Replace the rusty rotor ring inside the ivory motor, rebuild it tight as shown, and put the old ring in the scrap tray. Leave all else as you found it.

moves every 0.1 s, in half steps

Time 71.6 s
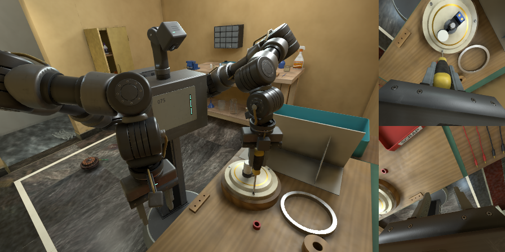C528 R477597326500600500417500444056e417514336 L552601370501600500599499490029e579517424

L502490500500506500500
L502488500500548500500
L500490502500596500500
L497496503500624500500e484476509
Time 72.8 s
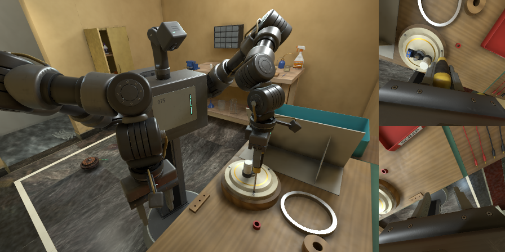C528 R477597326500600500417500444056e417514336 L552600371500600500441500419029e571506428

L502500500500632500500e487488503
L502500500500632500500e500500500
L502498498500632500500e502502500
L502500498500632500500e502502498
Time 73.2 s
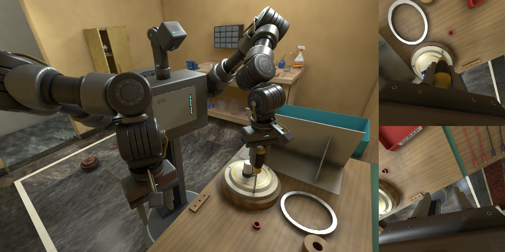C528 R477597326500600500417500444056e417514336 L553600371500600500400500496029e570504429

L502500498500632500500
L500500498500632500500e500502498
L498498500500632500500e500502498
L498498498500632500500e501504496
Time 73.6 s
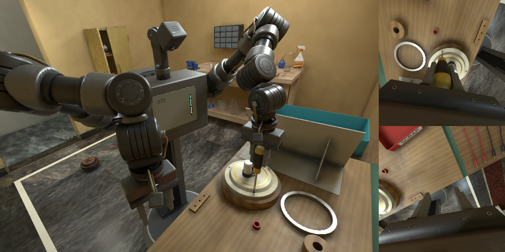C528 R477597326500600500417500444056e417514336 L553600370500600500434500575029e570505428

L500498498500634498500e498502498
L500500498502632498500
L498502500502624500500
L498510500500582500500
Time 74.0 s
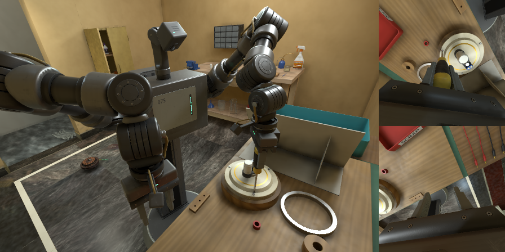C528 R478597326500600500417500444056e417514336 L553600370501600500516500599029e568504428

L500518502500532500500
L502516502500482500500
L502510500500448500500
L502510500500414502500
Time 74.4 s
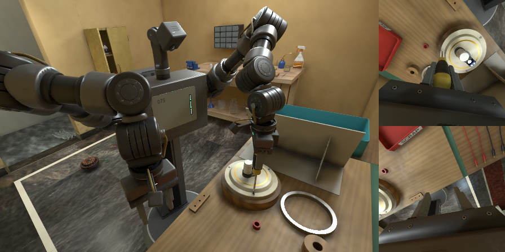C528 R477597326500600500417500444056e417514336 L553601370501600500516500599029e569505427

L502508500500390502500
L502508502498376500500
L502508502498372500500
L502508500498372502500
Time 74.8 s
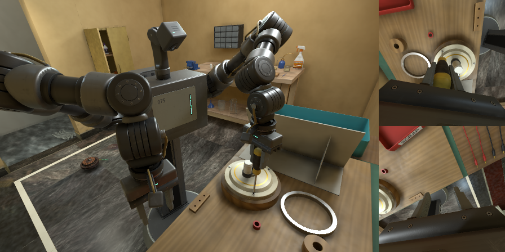C528 R477597326500600500417500444056e417514336 L553601370501600500443501582029e573509427

L502508500500370502500
L500508500500370502500
L500508500498372502500
L500508502498372500500e517518498
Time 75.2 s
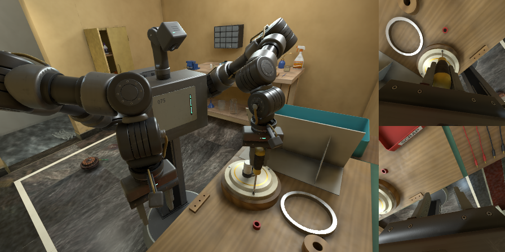C528 R477597326500600500417500444056e417514336 L553601371501600501400501510029e577514425

L500508500498372500500e513514497
L500508500498372500500e513516497
L498508498498372500500e513520495
L500508498498372500500e507510497
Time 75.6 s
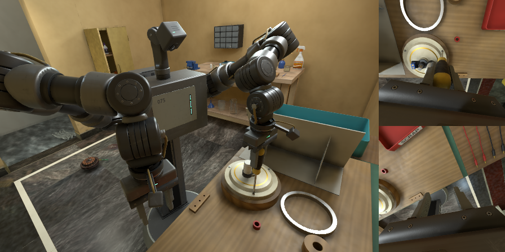C528 R477597326500600500417500444056e417514336 L552601371501600500428501431029e579516425

L500508498498374502500e507508497
L500508498498372500500e502502500
L500508498498372500500e500504498
L501508496500372500500e500504498
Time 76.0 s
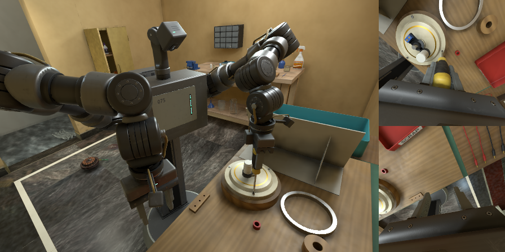C528 R477597326500600500417500444056e417514336 L552601371500600500504500400029e579516425

L501508496500372500500e501504496
L501508496500372500500e503508497
L502508498498372500500e500502498
L502508498498372500500e505508497
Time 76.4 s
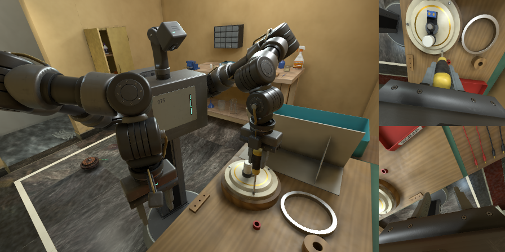C528 R477597326500600500417500444056e417514336 L552601370500600500578500438029e579516424

L503506497500378500500e512520494
L503498497500418500500
L502490498500472500500
L502488502500542500500
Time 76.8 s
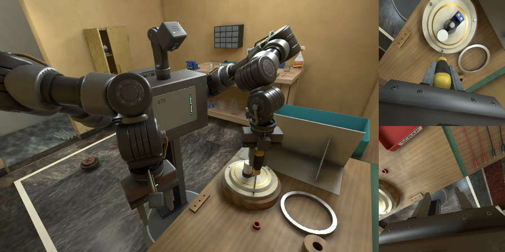C528 R478597326500600500417500444056e417514336 L552601370500600501599500488029e580518424

L499490504498594500500
L499496504500622500500
L500498502500630500500e486476509
L500500502500632500500
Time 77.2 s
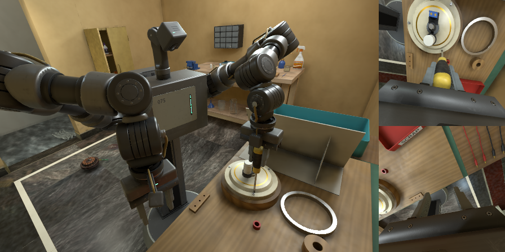C528 R477597326500600500417500444056e417514336 L552600370500600500566500425029e578515425

L500498502500632500500
L502498502500632500500e482476506
L502498502500632498500
L502500502500632498500
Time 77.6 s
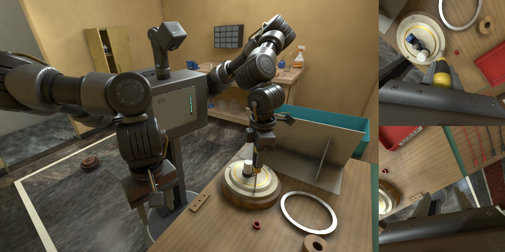C528 R477597326500600500417500444056e417514336 L552599371500600500482500402029e575510427

L502500500500632500500e480476508
L504500501500632500500
L502498500500632500500
L502498500500630500500
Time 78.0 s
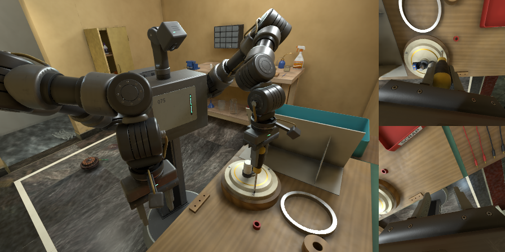C528 R477597326500600500417500444056e417514336 L553600371501600500412500453029e571505428

L502498498500630500500e487492501
L502500498500632500500e498500500
L502500498500632500500e498500498
L500500498500632500500e501502496
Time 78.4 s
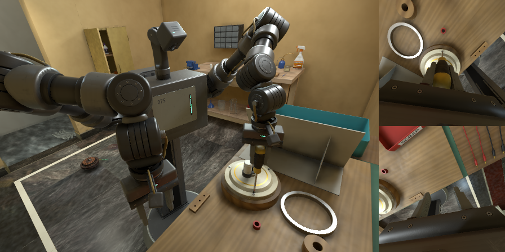C528 R477597326500600500417500444056e417514336 L553600370500600500408500539029e570504429

L500498500500632500500e498502498
L498498500500634500500e498504498
L500498498500632498500e495500497
L498500498500632498500e495500497
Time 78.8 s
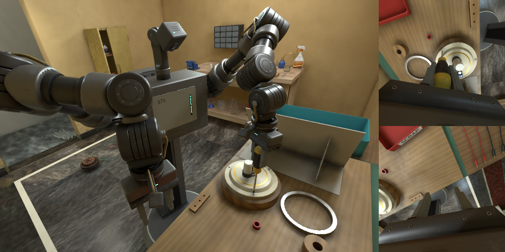C528 R477597326500600500417500444056e417514336 L553599370500600500474500596029e570505428

L498502498502624500500
L498510500502582500500
L500516500500532500500
L500516502500482500500
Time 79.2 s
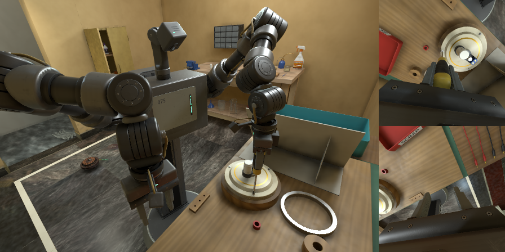C528 R477597326500600500417500444056e417514336 L553601370501600500531500595029e568504428

L502510500500456500500
L502508500500462500500
L502508500500482502500
hold
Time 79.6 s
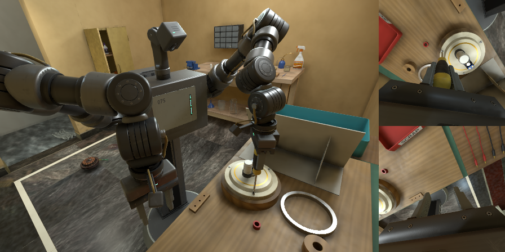C528 R477597326500600500417500444056e417514336 L553601370501600500511500599029e570506427

hold
hold
L500508500500452500500
L502508500500404500500
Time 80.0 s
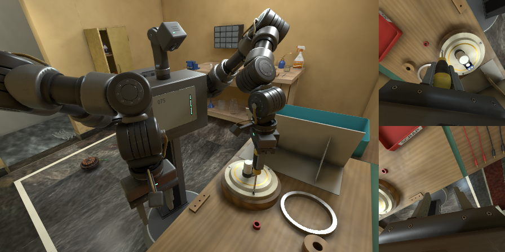C528 R477597326500600500417500444056e417514336 L553601370501600500501500600029e570506427

L502508502500376500500
L502508502498372502500
L502508502498372502500
L502508502498370502500e524524495
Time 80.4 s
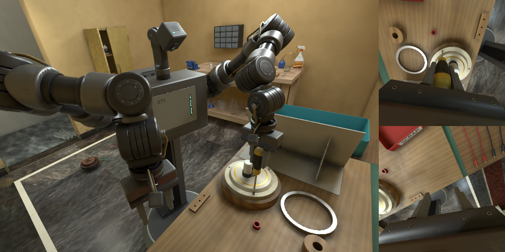C528 R477597326500600500417500444056e417514336 L553601371501600500426501568029e575510426

L500508500500372502500e520522494
L500508500500372500500e520524494
L498508500498370500500e520526492
L498508500498370500500e522526495
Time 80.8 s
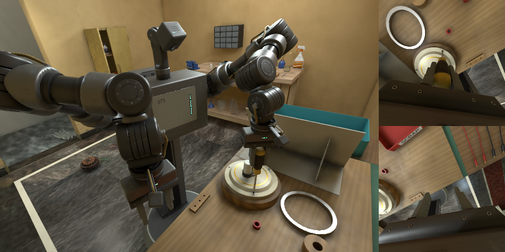C528 R477597326500600500417500444056e417514336 L553601371501600501401501488029e578514425

L500508500498372502500e517522496
L500508500498372502500e508510500
L500508498498372502500e507510497
L498508498498372500500e500502498
